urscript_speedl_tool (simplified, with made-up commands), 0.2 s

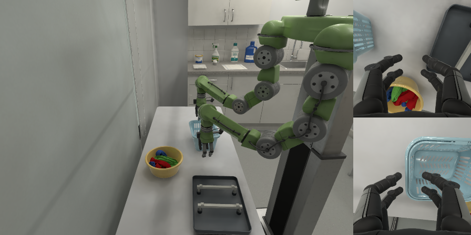R 156 662 1307, 0 100 0, 14 0 -99, 42, tips 19 -29 146, 18 29 146, -18 29 147, -18 -29 147. L 143 677 919, 2 99 12, 14 12 -98, 42, tips 19 29 146, 18 -29 146, -18 -29 146, -18 29 147. Base. Camera 821, -1 45 89, 100 2 0

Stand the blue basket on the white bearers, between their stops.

right: speedl(in_tool([0.013, -0.024, 0.015, 0.00, 0.03, 0.20]), a=5)
right: rq_move(170)
right: set_thumb([0.000, 0.000, 0.000])
right: set_index([0.000, 0.000, 0.000])
right: set_middle([0.000, 0.000, 0.000])
right: set_ring([0.000, 0.000, 0.000])
left: speedl(in_tool([0.027, -0.267, 0.000, 0.03, 0.26, -0.04]), a=5)
left: rq_move(170)
left: set_thumb([0.000, 0.000, 0.000])
left: set_index([0.000, 0.000, 0.000])
left: set_middle([0.000, 0.000, 0.000])
left: set_ring([0.000, 0.000, 0.000])
set_base([0.000, 0.000, 0.00])
